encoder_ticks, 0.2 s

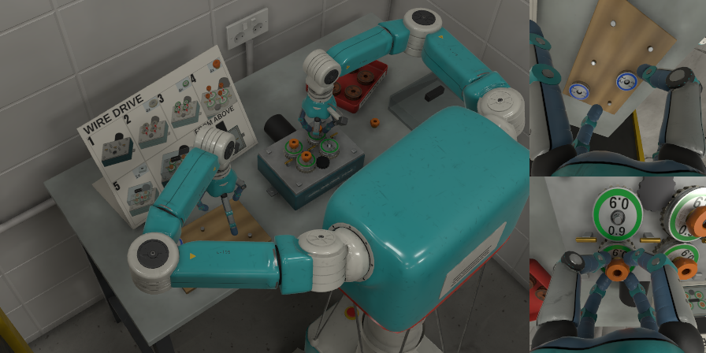R joints 84 36 -67 104 -91 94 -136, 409 -70 119, 0 0 -100, 76 65 0, 25, tips 0 -19 123, 18 0 124, 0 19 124, -19 0 124. L joints 73 74 -58 125 -83 93 -42, 378 273 149, 1 0 -100, -33 -94 0, 60, tips 0 36 123, 90 0 114, 0 -37 123, -96 0 109. Torso joints 407. Base. Camera -376 769 1453, 46 -38 -80, -66 -75 -1
3005,2456,1283,3234,1014,3118,503,25,0,-19,123,18,0,124,0,19,124,-19,0,124,2881,2889,1384,3468,1102,3101,1570,60,0,36,123,90,0,114,0,-37,123,-96,0,109,407,0,0,2048

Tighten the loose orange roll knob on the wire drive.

3003,2456,1284,3237,1012,3119,835,7,0,-4,117,2,0,115,0,-1,114,-2,0,115,2881,2889,1384,3468,1102,3101,1570,60,0,36,122,95,0,110,0,-36,123,-96,0,109,407,0,0,2048
